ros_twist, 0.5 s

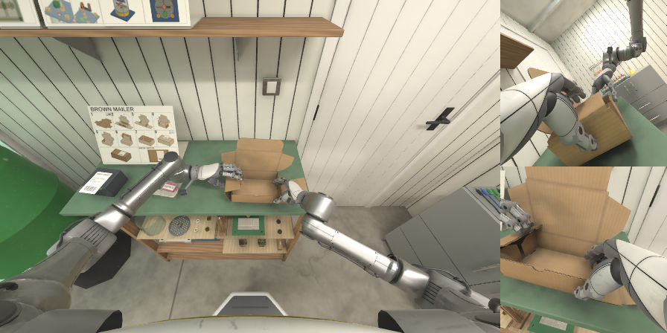R 536 -110 51, 12 53 -84, 99 -8 9, 71, tips 15 31 136, 25 118 131, 5 117 133, -13 122 127. L 579 76 93, 2 -73 -68, -1 68 -73, 84, tips 10 0 134, 25 -101 136, 6 -100 135, -11 -100 132. Base. Head 0 48. Camera 133 0 694, 67 0 -74, 0 -100 0

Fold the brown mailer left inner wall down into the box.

right_twist: {linear: {x: 0.000, y: 0.000, z: 0.000}, angular: {x: 0.00, y: 0.00, z: 0.00}}
right_gripper: {position: 0.071}
right_thumb: {thumb_x: 0.000, thumb_y: 0.000, thumb_z: 0.000}
right_index: {index_x: 0.000, index_y: 0.000, index_z: 0.000}
right_middle: {middle_x: 0.000, middle_y: 0.000, middle_z: 0.000}
right_ring: {ring_x: 0.000, ring_y: 0.000, ring_z: 0.000}
left_twist: {linear: {x: 0.006, y: -0.005, z: -0.017}, angular: {x: -0.05, y: 0.00, z: 0.00}}
left_gripper: {position: 0.083}
left_thumb: {thumb_x: 0.000, thumb_y: 0.000, thumb_z: -0.003}
left_index: {index_x: 0.000, index_y: 0.000, index_z: 0.000}
left_middle: {middle_x: 0.000, middle_y: 0.000, middle_z: 0.000}
left_ring: {ring_x: 0.000, ring_y: 0.000, ring_z: 0.000}
cmd_vel: {linear: {x: 0.000, y: 0.000}, angular: {z: 0.000}}
head: {pan: 0.00, tilt: 0.00}
